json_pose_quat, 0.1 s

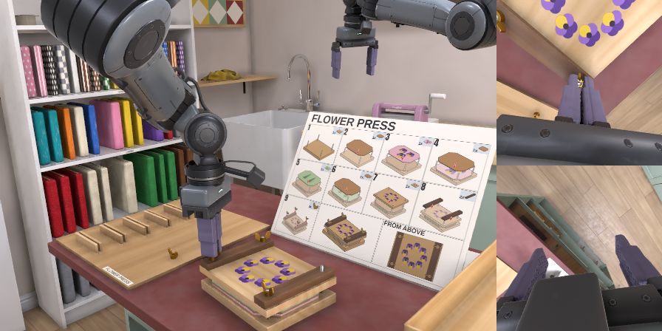R 662 -126 1200, 16 -3 -99, -2 -100 3, 94. L 222 377 943, 0 -1 -100, -80 60 0, 7. Base. Camera -509 491 1286, 94 -24 -26, -26 -96 -4
{"right": {"position": [0.662, -0.126, 1.200], "rotation": [0.015, 0.997, -0.009, 0.081], "gripper": 0.094}, "left": {"position": [0.222, 0.377, 0.943], "rotation": [0.001, 0.448, -0.894, 0.002], "gripper": 0.007}, "base": [0.000, 0.000, 0.000]}

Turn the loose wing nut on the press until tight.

{"left": {"position": [0.221, 0.377, 0.943], "rotation": [-0.001, 0.240, -0.971, 0.006], "gripper": 0.004}}
